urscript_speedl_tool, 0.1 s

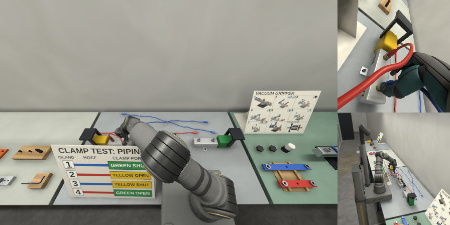R -269 607 333, 1 100 2, -93 0 37, 18, tips 16 17 104, 13 59 105, 5 36 62. Base. Camera 701, 0 75 66, 100 0 0

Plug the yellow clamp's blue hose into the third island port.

speedl(in_tool([0.029, -0.003, -0.066, 0.00, 0.00, 0.00]), a=5)
rq_move(204)
set_thumb([0.000, 0.000, 0.000])
set_index([0.000, 0.000, 0.000])
set_middle([0.000, 0.000, 0.000])
set_base([0.000, 0.000, 0.00])
